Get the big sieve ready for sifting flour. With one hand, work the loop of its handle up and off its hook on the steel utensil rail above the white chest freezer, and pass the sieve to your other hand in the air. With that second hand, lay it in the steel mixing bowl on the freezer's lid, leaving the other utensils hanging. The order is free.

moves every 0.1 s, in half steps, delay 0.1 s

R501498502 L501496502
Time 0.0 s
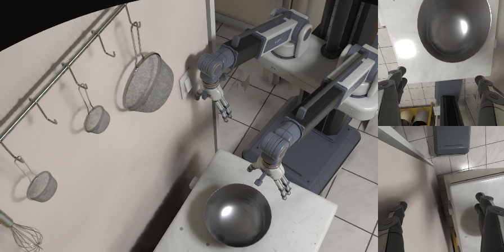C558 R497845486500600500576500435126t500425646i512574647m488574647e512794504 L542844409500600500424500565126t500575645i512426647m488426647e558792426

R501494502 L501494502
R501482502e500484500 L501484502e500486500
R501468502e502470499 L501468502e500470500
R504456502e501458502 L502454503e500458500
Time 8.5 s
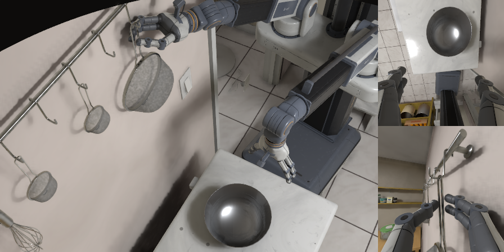C558 R456697439431465437436491576009t500488646i512514646m488514646e511732494 L542811409500600500424500565126t500575645i512426647m488426647e557759426

Rt500505500i500496500m500496500
Rt500501500i500501500m500496500
Rt500506497i500496498m500497498
Rt500516491i500488495m500489495
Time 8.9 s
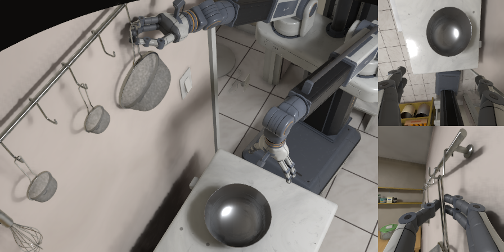C558 R456697439431465437436491576004t500491646i512512647m488511647e511732494 L542811409500600500424500565126t500575645i512426647m488426647e557759426

Rt500526484i500480490m500481490
R504496502499500498500t500527482i500478489m500479489 Lt500496500i500504500m500504500
R511492498493498490500t500526484i500479490 L504494502497504507500t500488500i500512500m500512500
R519486492487498480500 L504492502497510514500t500488500i500512500m500512500
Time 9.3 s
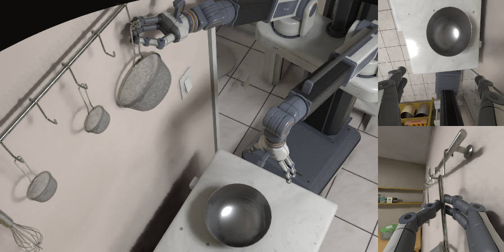C558 R456697439430465437436492576000t500494644i512510646m488510646e512732493 L542811409500600500424500565126t500573646i512429647m488429647e558759426

R525484491485498474500 L506490501494514521500t500490500i500511500m500511500
R523486492484498472500 L507488500493518526500t500493500i500511500m500511500
R522490493483496471500 L507488500493518529500t500494500i500511500m500511500
R522490493482496469500 L506488498493518529500t500495500i500511500m500511500
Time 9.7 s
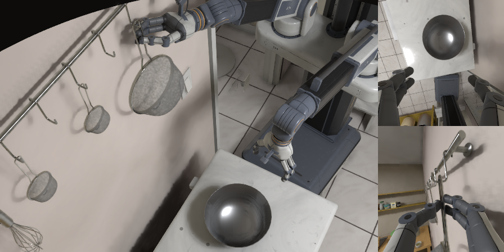C558 R459695437426471439434510575000t500494644i512510646m488510646e517727490 L542810408487599497431493572102t500561646i512442647m488442647e565759428

R523488492482498469500 L504488499493520529500t500494500i500511500m500511500
R522484493482498469500 L506488501493520529500t500493500i500511500m500511500
R519484492483498471500 L507488500493518529500t500492500i500511500m500511500
R517484493484498472500 L506488498493518529500t500491500i500512500m500512500
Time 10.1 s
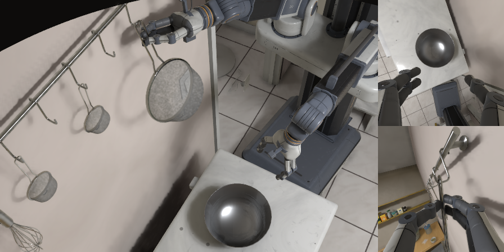C558 R464693434422481441438537570000t500494644i512510645m488510646e523719487 L542808408464593496447483583078t500552646i512457647m488457647e580761429

R517482496488498479500 L506488498493520529500t500491500i500512500m500512500
R515480497491498487500 L504490499491520530500t500491500i500512500m500512500
R512480497496496493500 L504490499491520530500t500491500i500511500m500511500
R514480496 L506490498493518529500t500489500i500506500m500506500
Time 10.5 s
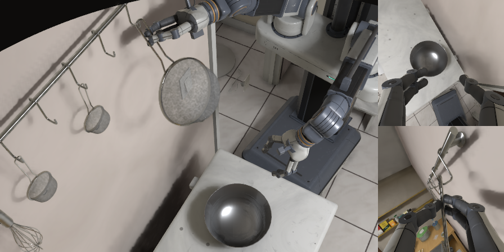C558 R467690433420487441443550566000t500494644i512510646m488510646e525714485 L543806407444583497463478590054t500542646i512471647m488471647e590765428

R518486495501498504500 L506490498494518528500t500488500i500504500m500504500
R523492492504500509500 L506490498493520529500t500488500
R531502485508500516500 L504490499493520529500t500493498i500507498m500507498
R539508479510498519500 L503490498493520529500t500496500i500501500m500501500
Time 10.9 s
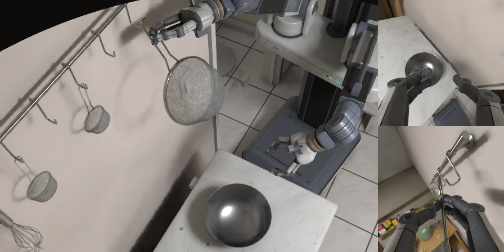C558 R470688431421486440441548565000t500494644i512510646m488510646e527713484 L543804407430572502479477595037t500530646i512476647m488476647e596769426

R539514483508490516500 L503490498493518529500t500498500i500499500m500499500
R534516490506480513500 L504490499493518529500
R535524491508472512500 L504490499493520529500
R539534491509468513500 L503490498492520527500
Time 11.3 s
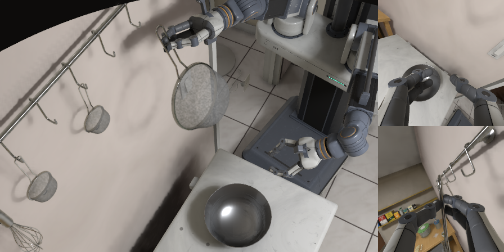C558 R477691426428481434432536564000t500494644i512510646m488510646e531719485 L543802406418556509497479598032t500525646i512477647m488477647e603775422

R545546492508466516500 L503490498493520529500
R548556492507464517500 L502490499493520529500
R549566494506464516500 L503490498493518529500
R550576496504464514500 L503490498493518529500
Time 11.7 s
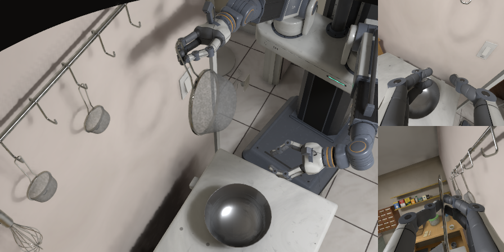C558 R488703423451478416414523545000t500494644i512510646m488510646e528733493 L544800405409537521517487598032t500525646i512476647m488476647e608784415

R553584496503464515500 L502492499493520529500
R552590499500466514500 L501492497493520529500
R550594500500468514500 L502490496493520529500
R550594500497468514500 L503490498493520529500
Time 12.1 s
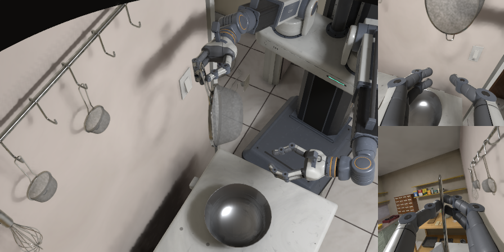C558 R497719422471476407404514526000t500494645i512510645m488510646e526747497 L544798405407521531530496595032t500525646i512476647m488476647e608790410

R548594500497468514500 L502490499492520527500
R546594501494470513500 L499492498492518527500
R546592501493470514500 L499490498493518529500
R548594500493470514500 L502490499494520528500
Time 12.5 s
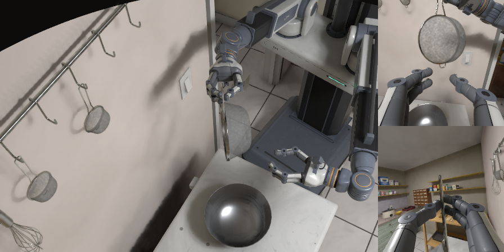C558 R509742421497472404400504502000t500494645i512510646m488510646e524771499 L544796404410503544544510589032t500525646i512476647m488476647e606798400

R546594501491472516500 L502490499493520526500
R546594501490472514500 L499492498493518526500
R545594499488470515500 L500492500494514521500
R545592496488468518500 L500492500496510515500
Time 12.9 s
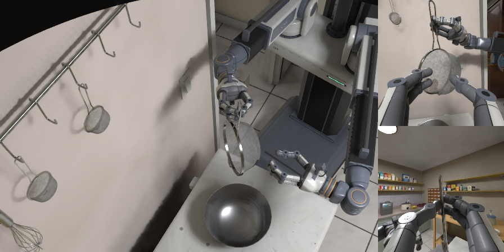C558 R519763421519467408402493482000t500494645i512510646m488510645e521790497 L544795403418488556553523582032t500525646i512476647m488476647e602804392

R544586495488470518500 L501494502498506508500
R541576492489472517500
R533558495490476514500
R522540497492482510500
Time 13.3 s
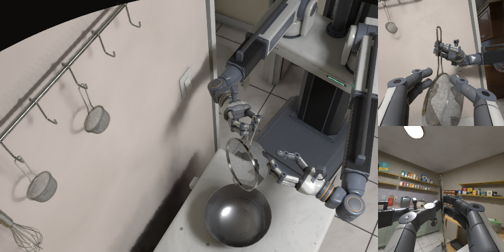C558 R528781419542463417409479464000t500494645i512510646m488510645e517806490 L544794403421485559555527579032t500525646i512476647m488476647e601805391

R512518499
R506504501
hold
hold
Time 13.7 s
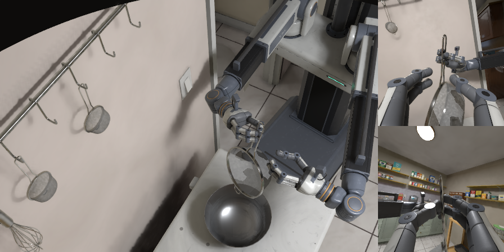C558 R530785419547462421412476459000t500494645i512510646m488510645e516808488 L544794403421485559554527580032t500525646i512476647m488476647e601804391

hold
hold
L501496504
L502494506
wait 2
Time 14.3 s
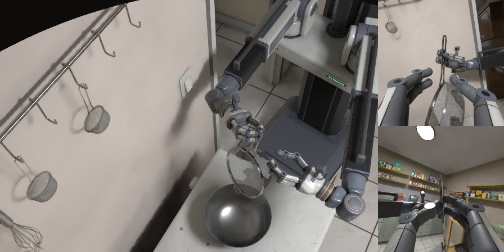C558 R530785419547462420412476459000t500494645i512510646m488510645e516808488 L544794404421485559554527580032t500525646i512476647m488476647e601804391

hold
L484496515492504491500t500494500i500505500m500505500
L464496529483510482500
L449494539478514478500t500494500i500505500m500505500
L447496540477514477500t500494500i500505500m500505500
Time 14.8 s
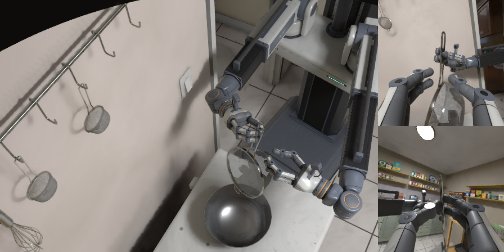C558 R530785419547462420412476459000t500494645i512510646m488510645e516808488 L539794407423496563560528575023t500520646i512480647m488480647e594797392

L457496536480512480500t500494500i500505500m500505500
L469498530485510484500t500494500i500505500m500505500
L482498519491506489500t500494500i500505500m500505500
L491498511494504494500t500494500i500505500m500505500
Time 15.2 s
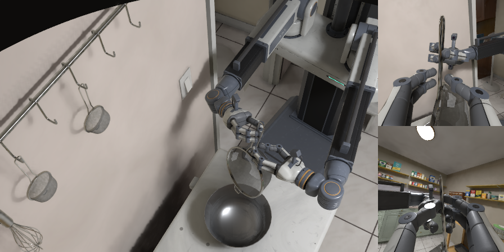C558 R530785419547462421412476459000t500494645i512510646m488510645e516808488 L531794414429514569570528566011t500514646i512485647m488485647e585789394

L497498507t500494500i500505500m500505500
Lt500494500i500505500m500505500
Lt500499500i500505500m500501500
Lt500494497i500505498m500505498
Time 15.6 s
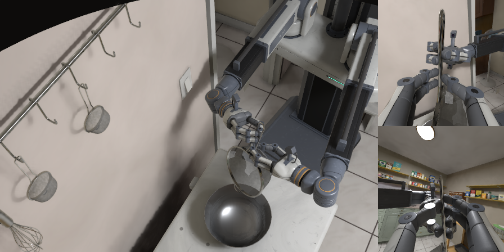C558 R530785419547462420412476459000t500494645i512510646m488510645e516808488 L530795415430517569571528565002t500508646i512489647m488489647e584788394

Lt500483490i500513493m500514493
Lt500473483i500520489m500521489
Lt500473482i500522488m500522488
Lm500522489
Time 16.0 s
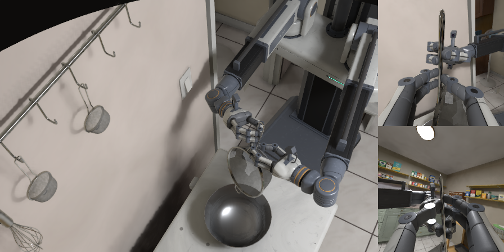C558 R530785419547462421412476459000t500494645i512510646m488510645e516808488 L530795415430517569571529565000t500506645i512491646m488490646e584789395

hold
Lt500474484
Rt500519489i500485493m500484493
R501498504t500507497i500495498m500494498
R498498508t500499500i500501500m500501500
R496500515t500498500i500502500m500502500
R489500524t500497500i500503500m500503500 L501498502
R484498537t500497499i500503499m500503499 L502508503494498506500
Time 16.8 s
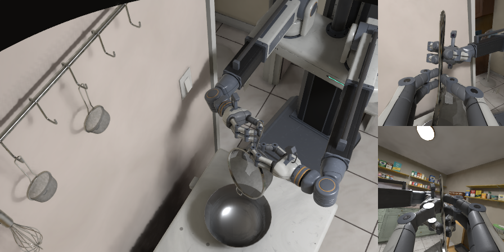C558 R529785421547462420412476459005t500491645i512513646m488513646e515808490 L530795415430517569571529565000t500506645i512491646m488490646e584789395

R483494547t500486500i500512500m500513500 L505522504489496512500
R485488546t500483501i500513501m500514501 L509536506483494521500
R488484539t500486501i500510501m500510501 L513546506477494527500
R493484526t500493500 L514550507474492529500
